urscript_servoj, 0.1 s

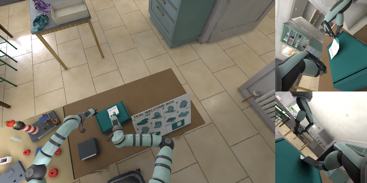R joints 59 51 -53 117 22 -92 106, 610 -150 916, 62 -4 -79, 79 -4 62, 0, tips 11 33 104, 15 40 104, 4 43 104. L joints 91 34 -68 66 102 -45 -7, 673 -26 917, 23 -15 -96, -44 87 -24, 0, tips 13 -37 104, 18 -45 105, 3 -42 106. Torso joints 180. Base. Camera 263 -248 1878, 44 -11 -89, -32 -95 -4
servoj([1.0309, 0.8857, -0.9318, 2.0461, 0.3805, -1.6025, 1.8584]) # right
rq_move(255) # right
set_thumb([0.011, 0.033, 0.104]) # right
set_index([0.015, 0.040, 0.104]) # right
set_middle([0.004, 0.043, 0.104]) # right
servoj([1.5803, 0.5977, -1.1904, 1.1530, 1.7746, -0.7787, -0.1164]) # left
rq_move(255) # left
set_thumb([0.013, -0.037, 0.104]) # left
set_index([0.018, -0.045, 0.105]) # left
set_middle([0.003, -0.042, 0.106]) # left
set_torso([0.180])
set_base([0.000, 0.000, 0.0000])

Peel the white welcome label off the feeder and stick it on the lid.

servoj([1.0148, 0.9012, -0.9144, 2.0547, 0.3863, -1.5696, 1.8742]) # right
set_thumb([0.017, 0.049, 0.098]) # right
set_index([0.016, 0.029, 0.099]) # right
set_middle([0.004, 0.040, 0.102]) # right
set_thumb([0.014, -0.041, 0.103]) # left
set_index([0.018, -0.043, 0.104]) # left
set_middle([0.004, -0.040, 0.105]) # left
set_base([0.000, 0.000, 0.0002])
